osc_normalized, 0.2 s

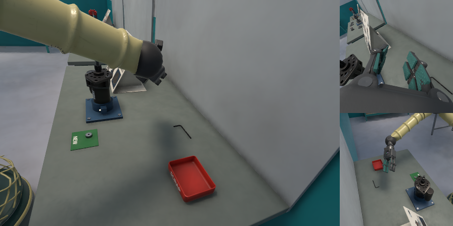R 893 -390 230, 48 75 -46, 56 -66 -49, 50. Base. Camera 608 -959 464, 47 70 -53, 86 -50 9

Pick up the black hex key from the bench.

[0.078, -0.062, -0.289, -0.385, 0.006, 0.218, 0.10, 0.000, 0.000, 0.000]
